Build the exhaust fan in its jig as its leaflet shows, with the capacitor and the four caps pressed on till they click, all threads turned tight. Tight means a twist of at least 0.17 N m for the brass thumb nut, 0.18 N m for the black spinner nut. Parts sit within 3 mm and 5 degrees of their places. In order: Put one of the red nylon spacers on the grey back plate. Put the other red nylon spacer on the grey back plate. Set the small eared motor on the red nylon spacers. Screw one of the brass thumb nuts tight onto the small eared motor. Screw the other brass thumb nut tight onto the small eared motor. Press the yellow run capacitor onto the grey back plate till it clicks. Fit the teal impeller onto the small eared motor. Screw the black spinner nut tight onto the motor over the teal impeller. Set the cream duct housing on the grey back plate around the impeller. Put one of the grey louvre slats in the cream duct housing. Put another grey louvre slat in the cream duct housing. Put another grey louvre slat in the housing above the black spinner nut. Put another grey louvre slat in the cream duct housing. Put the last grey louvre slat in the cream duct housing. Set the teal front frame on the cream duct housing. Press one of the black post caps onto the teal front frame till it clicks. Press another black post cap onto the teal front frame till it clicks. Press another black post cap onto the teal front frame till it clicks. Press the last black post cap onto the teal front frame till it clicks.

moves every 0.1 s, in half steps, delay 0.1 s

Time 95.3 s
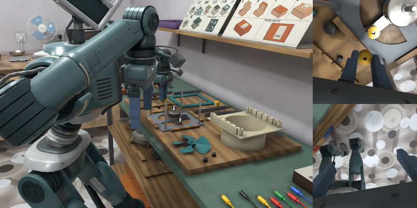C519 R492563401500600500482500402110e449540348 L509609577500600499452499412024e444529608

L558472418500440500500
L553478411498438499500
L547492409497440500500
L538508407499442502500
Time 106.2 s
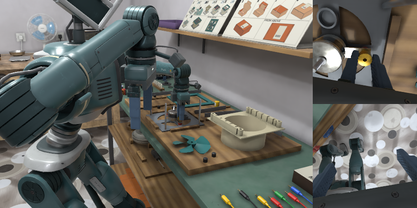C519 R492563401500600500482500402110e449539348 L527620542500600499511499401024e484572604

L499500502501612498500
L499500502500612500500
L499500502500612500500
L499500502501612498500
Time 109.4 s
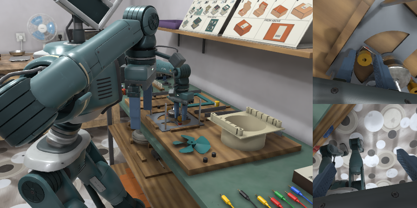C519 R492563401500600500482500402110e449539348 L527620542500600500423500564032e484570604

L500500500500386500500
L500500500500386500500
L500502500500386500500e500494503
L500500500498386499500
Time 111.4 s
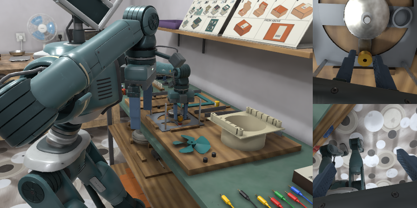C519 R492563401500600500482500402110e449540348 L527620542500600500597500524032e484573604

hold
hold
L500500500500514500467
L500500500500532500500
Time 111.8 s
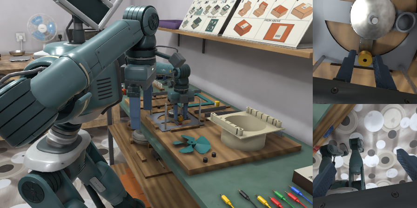C519 R492563401500600500482500402110e449540348 L527620542500600500596500527032e484573604

L500500500500564500500
L500500500500592500500
L500500500500608500500
L500500500500612500500
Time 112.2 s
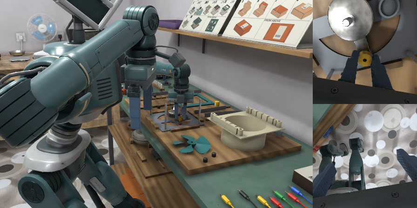C519 R492563401500600500482500402110e449540348 L527620542500600499597500476023e484573604

L500500500500612500500
L500500500501612498500
L500500500501612498500
L500500500501612498500
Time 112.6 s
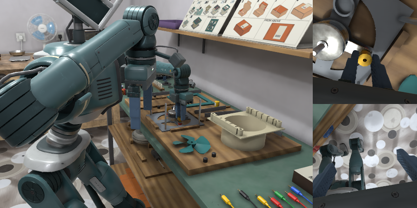C519 R492563401500600500482500402110e449540348 L527620542500600499549499413023e484572604

L499500502502610501500
L499500502502610501500
L499502502501612498500
L499502502501612498500
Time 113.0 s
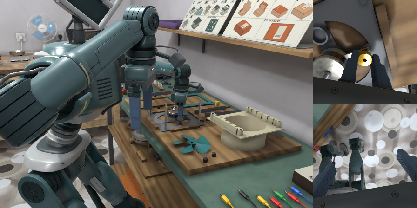C519 R492563401500600500482500402110e449540348 L527620542500600499472499404023e484571604

L499502502501612498500
L499502502502612501500
L499502502503612500500
L499502502501612498500
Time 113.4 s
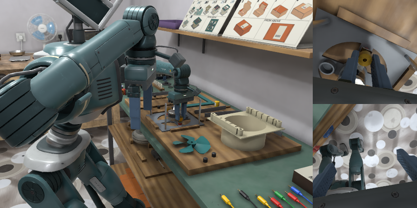C519 R492563401500600500482500402110e449540348 L527620542500600499411500455023e484571604

L499502502500612500500
L499502502500610500500
L499502502501610498500
L499502502501612498500
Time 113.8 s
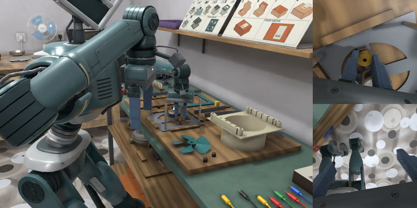C519 R492563401500600500482500402110e449540348 L527620542500600499405500533023e484570604

L500502503501612498500
L502502501502612501500
L502502501502612501500
L500502500500612500500
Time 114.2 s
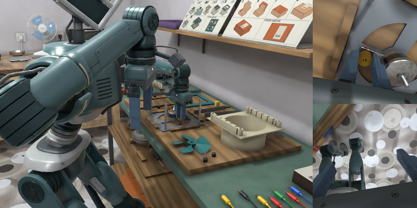C519 R492563401500600500482500402110e449540348 L527620542500600500459500591023e484570604

L500502500501612498500
L500502500501612498500
L500502500500612500500
L500502500500604500500
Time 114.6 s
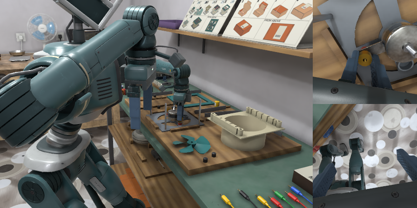C519 R492563401500600500482500402110e449540348 L527620542500600500538500593022e485569604

L500502500500566500500
L500502500500526500500
hold
hold
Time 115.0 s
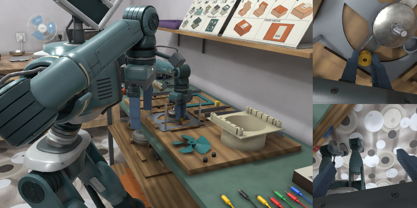C519 R492563401500600500482500402110e449540348 L527620542500600499571500571022e484569605

L500502500500452500510e502492501
L500500500500406500500
L500500500500386500500
L500500500500386500500
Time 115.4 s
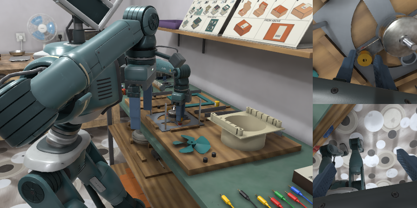C519 R492563401500600500482500402110e449540348 L527620542500600500535500594032e485568605

L500500500500386500500
L500500500500386500500
L500500500497386500500
L500500500497386500500
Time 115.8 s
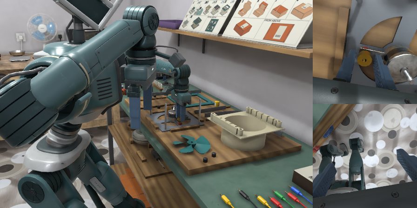C519 R492563401500600500482500402110e449540348 L527621542500600500455500589032e485569604

L500500500500386500500
L500500500500386500500
L500500500500386500500
L500498500500386500500
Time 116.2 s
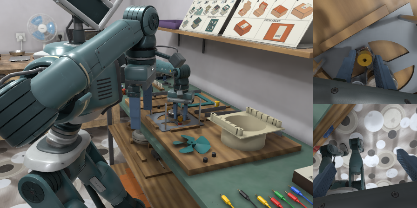C519 R492563401500600500482500402110e449540348 L527621542500600500404500527032e484569604

L500500500500388500500
L500500500499388502500
L500500500499386502500
L500500500500386500500
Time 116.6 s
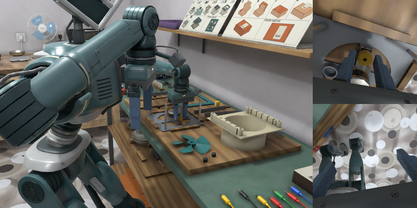C519 R492563401500600500482500402110e449540348 L527620542500600499414499449032e484570604

L500500500500386500500
L500500500500386500500
L500500500500386500500
L500500500500386500500
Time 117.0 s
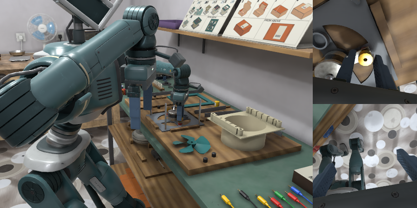C519 R492563401500600500482500402110e449540348 L527620542500600500480500402032e484571604

L500500500500386500500
L500500500500386500500
L500500500500386500500e500498500
L500500500500386500500
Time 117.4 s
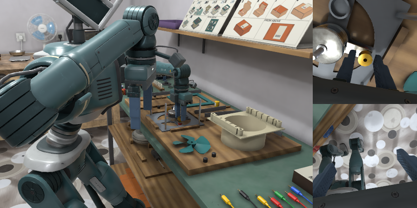C519 R492563401500600500482500402110e449540348 L527620542500600500558500419032e484572604

L500498500500386500500
L500500500500386500500
L500500500500386500500
L500500500500394500500
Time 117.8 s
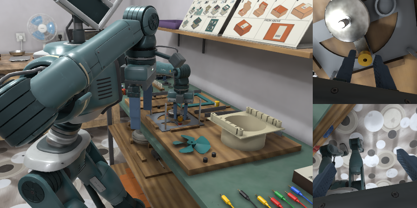C519 R492563401500600500482500402110e449539348 L527620542500600500599500488032e484572604

L500500500499432502500
hold
L500500500500496500500
hold
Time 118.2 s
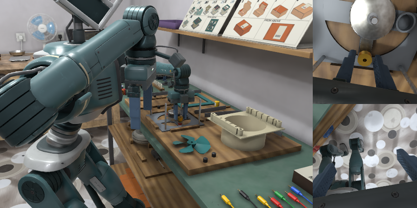C519 R492563401500600500482500402110e449539348 L527620542500600499596501528032e484573604

hold
L501500498500514500468
L501500498500532500500
L500500500500564500500
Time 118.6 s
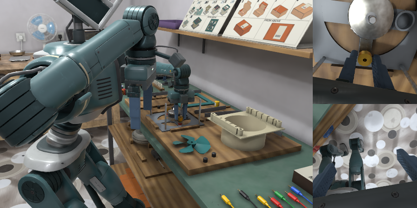C519 R492563401500600500482500402110e449539348 L527620542500600500598500522024e484573604

L500500500500594500500
L500500500500608500500
L500500500500610500500
L500500500500612500500
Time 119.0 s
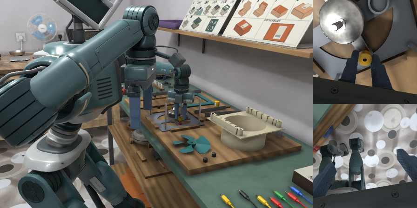C519 R492563401500600500482500402110e449539348 L527620542500600500590500457023e484573604

L500500500500612500500
L500500500500612500500
L500500500500612500500
L500500500500612500500
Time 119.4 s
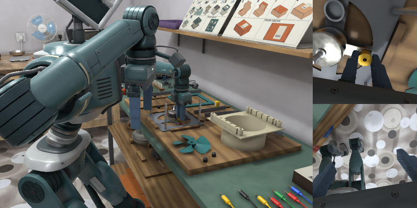C519 R492563401500600500482500402110e449539348 L527620542500600500531500405023e484572604

L500500500500612500500
L500500500500610500500
L500500500500610500500
L500500500498612499500
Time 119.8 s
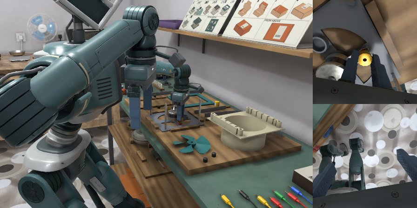C519 R492563401500600500482500402110e449539348 L527620542500600500453500412023e485571604

L500500500498612499500
L500500500500612500500
L499500502501612498500
L500500500501612498500
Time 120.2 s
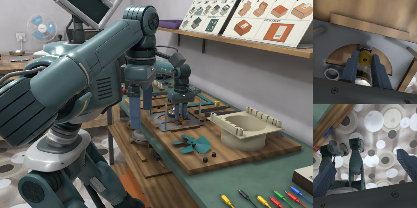C519 R492563401500600500482500402110e449539348 L527620542500600499404500473023e484570604

L500500500501612498500
L500500500500612500500
L500500500500610500500
L500500500500612500500
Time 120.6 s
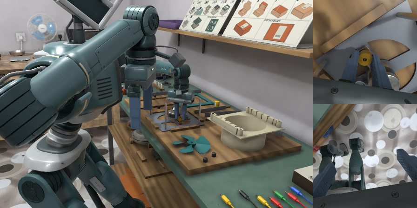C519 R492563401500600500482500402110e449539348 L527620542500600499414500551022e484570604

L500500500501612498500
L500500500501612498500
L500500500501612498500
L499500502500610500500
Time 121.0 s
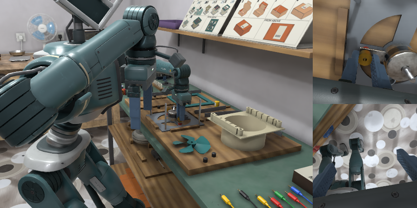C519 R492563401500600500482500402110e449539348 L527620542500600499478501598022e484569604

L499500502500610500500
L499500502500612500500
L499500502501604498500
L499500502501566498500
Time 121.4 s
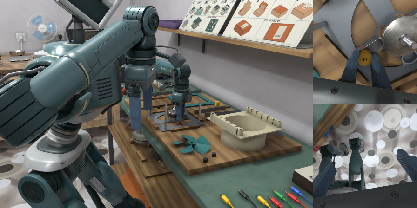C519 R492563401500600500482500402110e449539348 L527620542500600499555501584022e484569605

L499500502502526501500
hold
hold
L499500502500454500510
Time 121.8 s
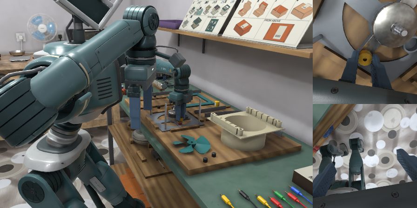C519 R492563401500600500482500402110e449539348 L527620542500600499570501571022e485569605

L499500502500408500500
L500500500500386500500e503494500
L500500500500386500500
L500500500500386500500
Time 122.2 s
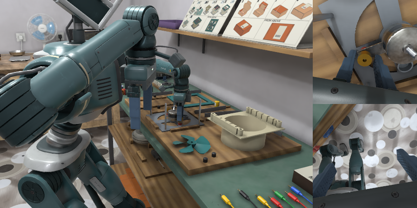C519 R492563401500600500482500402110e449539348 L527621542500600499515500599032e484568605

L500500500499386502500
L500500500499386502500
L500500500500386500500
L500500500500388500500
